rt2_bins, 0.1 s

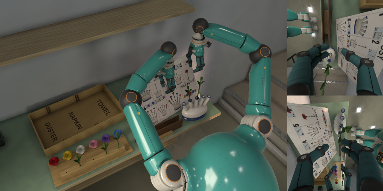R 501 -206 348, 0 1 -100, -100 1 0, 32, tips 0 -25 146, 12 24 146, -12 24 147. L 498 -35 284, 1 0 -100, 100 0 1, 32, tips 0 25 145, 12 -24 147, -12 -24 146. Base. Camera -274 533 1159, 62 -35 -70, -50 -87 -1

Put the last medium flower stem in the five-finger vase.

0 128 128 128 128 128 128 189 128 128 128 128 128 128 128 128 128 128 128 128 128 128 128 191 128 128 128 128 128 128 128 128 128 129 136 139
